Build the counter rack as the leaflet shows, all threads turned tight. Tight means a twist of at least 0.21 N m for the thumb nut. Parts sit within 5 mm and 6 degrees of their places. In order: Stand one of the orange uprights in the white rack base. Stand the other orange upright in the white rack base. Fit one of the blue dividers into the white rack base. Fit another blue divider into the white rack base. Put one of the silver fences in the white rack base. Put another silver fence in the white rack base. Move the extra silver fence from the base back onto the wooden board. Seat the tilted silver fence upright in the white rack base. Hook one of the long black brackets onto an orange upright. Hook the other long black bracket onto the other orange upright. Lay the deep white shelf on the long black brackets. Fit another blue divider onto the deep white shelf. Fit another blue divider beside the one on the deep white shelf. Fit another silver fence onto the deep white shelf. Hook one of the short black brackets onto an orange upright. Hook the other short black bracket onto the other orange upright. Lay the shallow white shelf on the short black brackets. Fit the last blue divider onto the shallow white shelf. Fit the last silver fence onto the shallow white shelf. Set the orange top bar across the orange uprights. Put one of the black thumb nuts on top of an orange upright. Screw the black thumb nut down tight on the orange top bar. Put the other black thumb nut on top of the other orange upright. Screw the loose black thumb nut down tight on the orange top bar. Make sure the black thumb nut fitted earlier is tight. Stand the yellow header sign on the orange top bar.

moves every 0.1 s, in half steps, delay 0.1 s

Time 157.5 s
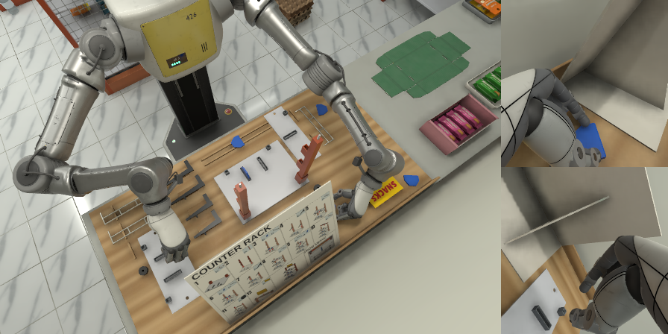C569 R441691260472587458568487428014t515530634i517572636m507547580r489543571e352669311 L560723297440580505505497600020t514478634i517430635m507453577r489456568e553675397

Lt500491498i501510497m500500498
L497496506t500490498i501511497r500500499
Lt500488498i501512496m500500498r500500498
L500494504t501487498i502513496m500500497r500499497
Lt501487498m500500497
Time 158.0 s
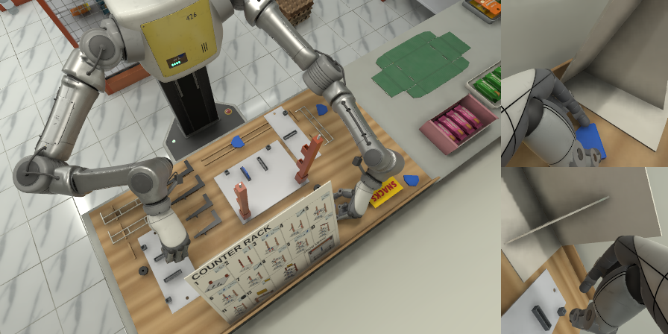C569 R441691260472587458568487428014t515530634i517572636m507547580r489543571e351669311 L560723297440580505505498600021t514478633i517431635m507453574r489456566e553675398

L498496504t501487498m500500497r500499497
Lt500487498m500500497r500499497
Lt500487498m500499497
L500492504t500487498r500499498
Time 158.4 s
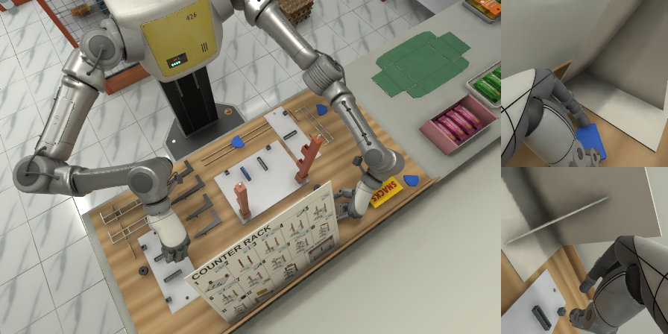C569 R441691260472586458568487428014t515530634i517572636m507547580r489543571e351669311 L560723297440580505505498600021t514478634i517431635m507453570r489454562e553675398

L498468504t500487497
L498440504500500498500t500487497
L498416504505504491500t501485497i502514496
L496400502510506481500t501482496i502517494
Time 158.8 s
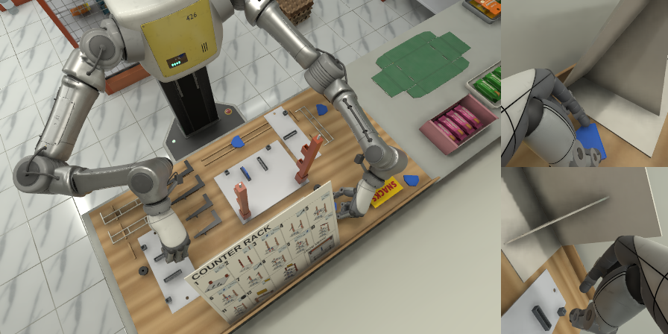C569 R441691260472587458568487428014t515530634i517572636m507547580r489543571e351669311 L560717297441580505505497600021t514478634i517431635m507452568r489453560e555674399

L494390501515508478500t502478495i503520493
L494386501515510476500t502475494i503524491
L494384499515512476500t502473493i504526490
L494384499515510476500t502472492i504526489
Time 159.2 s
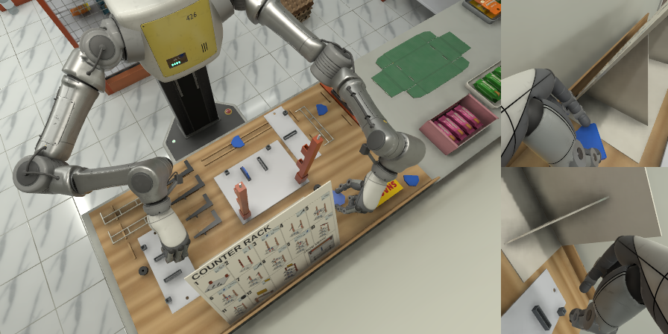C569 R441691260472586458568487428014t515530634i517572636m507547580r489543571e351669311 L560695297454588515509487599021t514478634i517431635m507452568r489453560e557661396

L494386501517510476500t502470491i504527488
L494386503517510476500t503469491i503528487
L489386505515510474500t503469491i502529487
L483386510515510474500t503468490
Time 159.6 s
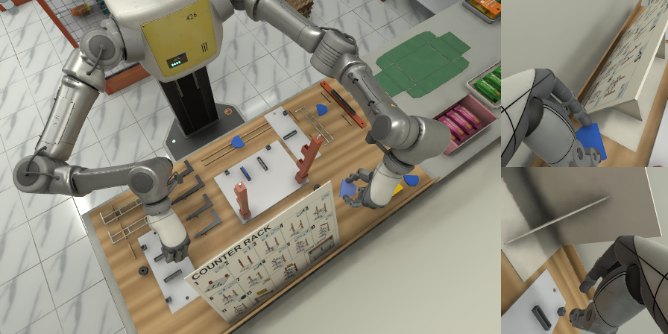C569 R441691260472586458568487428014t515530634i517572636m507547580r489543571e351669311 L560671297472592528513474596021t514479634i518432635m507452568r489453560e551641387

L470392519515512474500t503468490e445406470
L458400529515512476500t503468490
L445412542515510476500t503468490
L434424551513508475500t503468490e510468515
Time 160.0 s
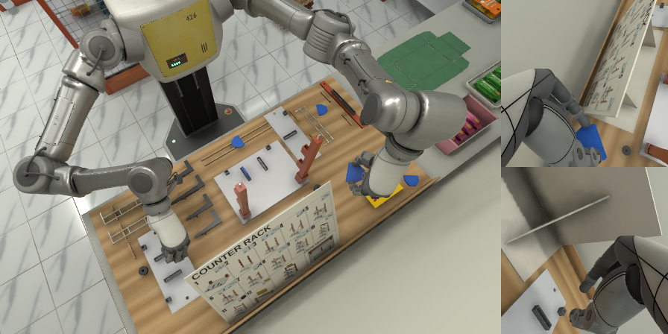C569 R440691260472587458568487428014t515530634i517572636m507547580r489543571e352669311 L555649300492591540514462591021t514479634i517432635m507452568r489453560e543623382

L423444560509504473500t503468490e530466536
L414462567503502470500t503468490e539452549
L407480572501500470500t503468490e532442554
L405492574501500472500t503468490e515426548
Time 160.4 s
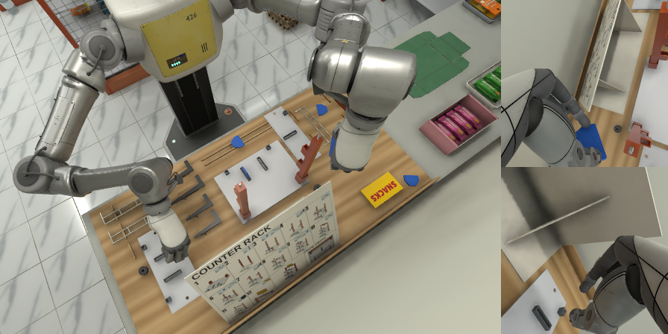C569 R441691260472587458568487428014t515530634i517572636m507547580r489543571e352669311 L543637310510589545509454588021t514478634i517432635m507452568r489453560e550615391

L405500572501498474500t503468490e497418542
L405504570499498474500t503468490e482420530
L407510570499500472500t503468490e469424521
L409518570501500472500t503468490e456426511
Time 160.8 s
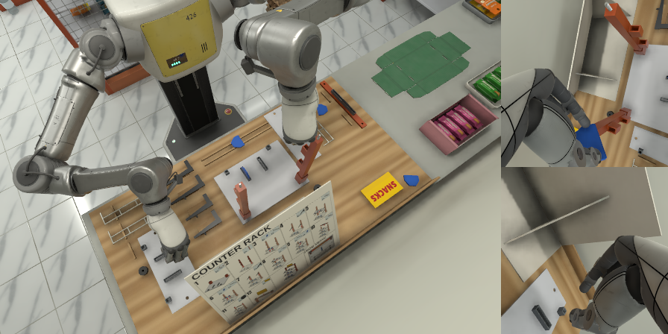C569 R440691260472587458568487428014t515530634i517572636m507547580r489543571e351669311 L524635325530584545498454589021t514478634i517432635m507452568r489453560e551597400

L410534568501498472500t503468490e448436500
L416548563499498472500t503468490e446460482
L429568554497496475500t503468490e445472474
L444584546493490477500t503468490e439476469
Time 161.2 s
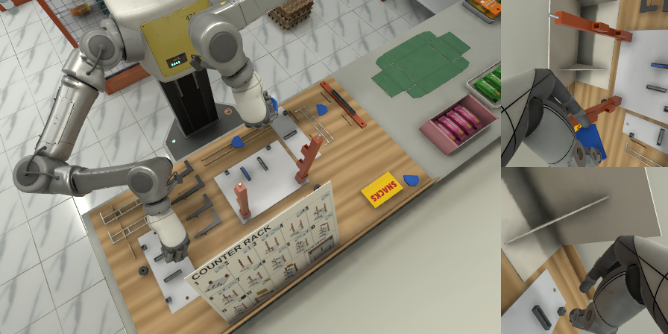C569 R440691260472587458568487428014t515530634i517572636m507547580r489543571e352669311 L503641340550574544486456589021t514478634i517432635m507452568r489453560e540584401

L460596534488486479500t503468490e444498457
L473604523484486480500t503468490e454526446
L486610513484484482500t503468490e459544439
L495610506484484482500t503468490e453548436
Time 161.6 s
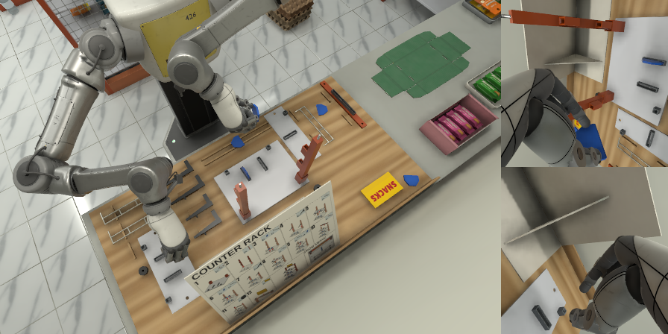C569 R440691260472587458568487428014t515530634i517572636m507547580r489543571e352669310 L494661347558569543472467590021t514478634i517432635m507452568r489453560e528583392

L500610500482484480500t503468490e433540438
L502610496482486480500t503468490e428546439
L505608491482486480500t503468490e436564440
L510606485482486480500t503468490
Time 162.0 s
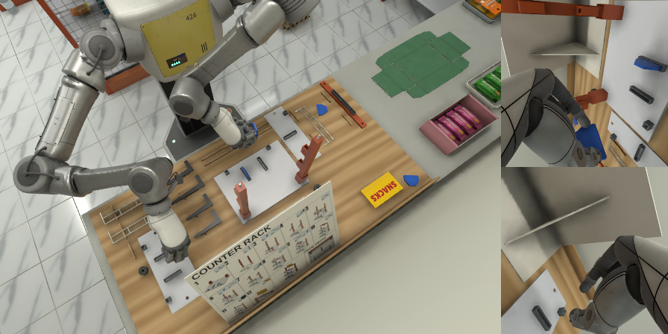C569 R441691260472586458568487428014t515530634i517572636m507547580r489543571e352669311 L494685347563565543457483589021t514478634i517432635m507452568r489453560e515592379

L517598478484486482500t503468490
L521588472486488484500t503468490
L522568468489492489500t503468490
L522548470493496493500t503468490
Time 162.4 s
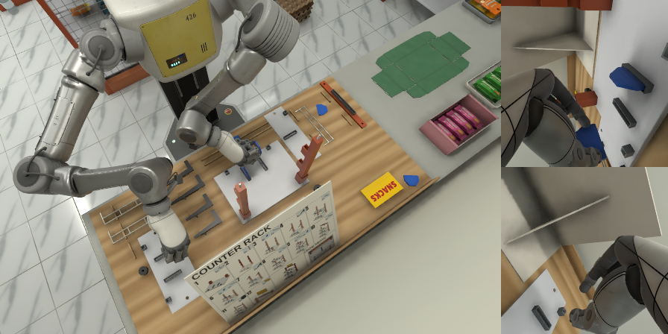C569 R441691260472586458568487428014t515530634i517572636m507547580r489543571e352669310 L498706342567560543447499585021t514478634i517432635m507452568r489453560e505609369

L517530476t503468490
L514520483t503468490
L507510493t502471492i504526489m500499499
Lt501480495i502518493r500500499
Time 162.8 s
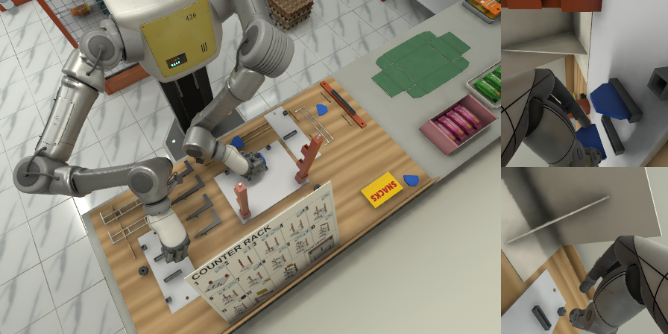C569 R441691260472587458568487428014t515530634i517572636m507547580r489543571e352669310 L501713336569559543445503583021t514478634i517432635m507452568r489453560e504617366

Lt500487497i502512496
Lt500487497
Lt500487497
Lt500487498r500500501
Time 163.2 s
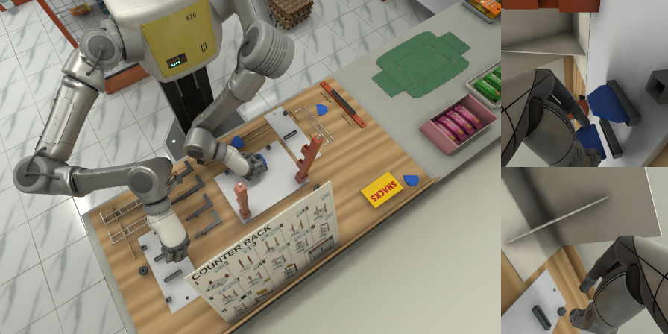C569 R441691260472587458568487428014t515530634i517572636m507547580r489543571e352669310 L501714336568559542445503584022t514479634i517431635m507451567r489453559e505618366

L502498502t501487498
L502498500t501487498
Lt501487497
L502500502t501487497
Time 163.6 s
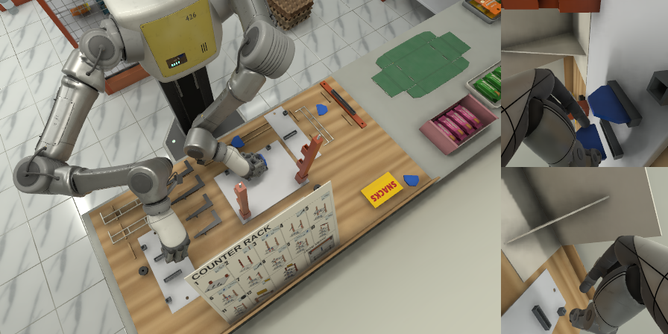C569 R441691260472587458568487428014t515530634i517572636m507547580r489543571e352669310 L502714336568559542445503584022t514479634i517432635m507451567r489453560e505618366

Lt501487497
Lt501487498
L500500502500500498500t501487498
L498504502500502496500t501487498
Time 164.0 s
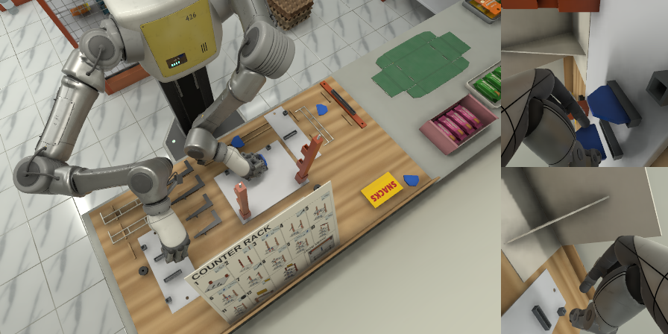C569 R441691260472587458568487428014t515530634i517572636m507547580r489543571e352669310 L502715336569559542445503584022t514479634i517432635m507451567r489453560e505618366

L496510502501504494500t501487498
L498510502t501487498
L502508502t501486498
L502508504500500498500t501486497
